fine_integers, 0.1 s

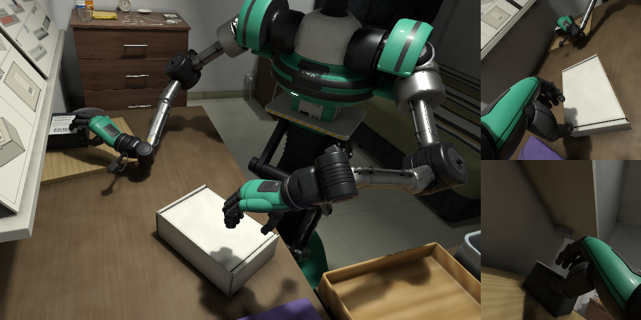R 483 -538 858, 21 -88 -42, 10 -40 91, 26, tips 15 26 124, 21 67 125, 4 68 125, -13 68 122, -28 70 110. L 537 98 936, -4 -11 -99, -12 99 -11, 42, tips 15 -18 125, 21 -75 126, 4 -75 125, -13 -76 122, -28 -77 109. Base. Camera 976 294 1402, -73 -40 -56, -54 83 11
48344,-53810,85786,19893,2356,1487,2618,1508,2616,12429,2107,6710,12533,415,6759,12539,-1264,6821,12155,-2781,7045,10957,53724,9780,93608,1833,-30879,1730,4176,1517,-1835,12450,2107,-7486,12555,400,-7537,12533,-1279,-7577,12167,-2760,-7747,10911,0,0,0

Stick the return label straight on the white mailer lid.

48782,-55513,85855,19898,2370,1525,2644,1532,2599,12468,2106,6728,12537,417,6776,12545,-1266,6815,12157,-2787,7027,10956,53719,9796,93597,1834,-30884,1745,4188,1522,-1896,12446,2111,-7515,12553,398,-7455,12533,-1282,-7589,12165,-2789,-7747,10892,2,-1,3
